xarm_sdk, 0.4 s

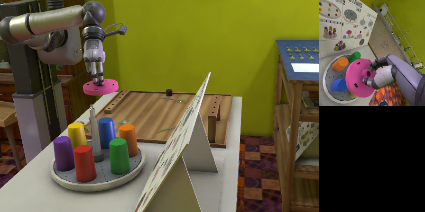R 455 -530 1042, 0 1 -100, 26 -97 -1, 22, tips 13 21 104, 20 56 105, 5 56 105, -9 36 47. Base. Camera 863 -1429 1336, -24 90 -37, 97 24 -4
arm.set_servo_cartesian([454.8, -530.2, 1042.4, -179.6, -0.1, 14.8])
arm.set_gripper_position(229)
arm.move_thumb(12.8, 21.3, 104.2)
arm.move_index(19.9, 55.8, 105.1)
arm.move_middle(5.4, 55.5, 105.2)
arm.move_ring(-8.7, 35.6, 47.4)
base.move(0.0, 0.0, 0.0)

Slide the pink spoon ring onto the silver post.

arm.set_servo_cartesian([454.6, -599.5, 1036.0, -180.2, -0.1, 15.3])
arm.set_gripper_position(74)
arm.move_thumb(13.9, 39.0, 99.1)
arm.move_index(18.9, 47.3, 102.8)
arm.move_middle(5.1, 48.4, 102.5)
arm.move_ring(-8.7, 35.3, 48.1)
